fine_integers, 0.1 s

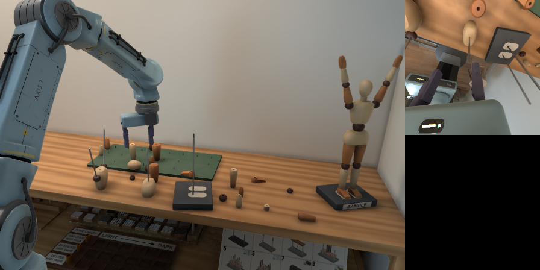R 584 -57 176, -4 -4 -100, 59 -81 1, 61. Camera -297 -430 541, 91 22 -34, 24 -97 2
58443,-5687,17553,29633,9700,-762,6095

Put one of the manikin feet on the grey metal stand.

59414,-7717,20151,29767,9583,-393,6094
